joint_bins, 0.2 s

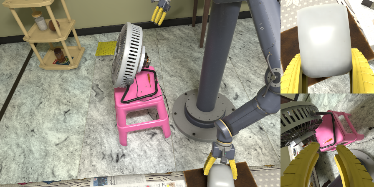R joints -25 49 -9 123 66 -46 -110, 365 -296 758, 50 50 -70, -37 -61 -70, 41. L joints -16 67 -53 82 16 -52 -19, 147 730 556, 12 53 -84, 98 -21 0, 99. Camera 424 1111 1589, 6 -67 -74, -100 2 -10

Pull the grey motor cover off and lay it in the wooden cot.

128 128 128 128 128 128 128 93 129 125 128 124 127 130 127 207
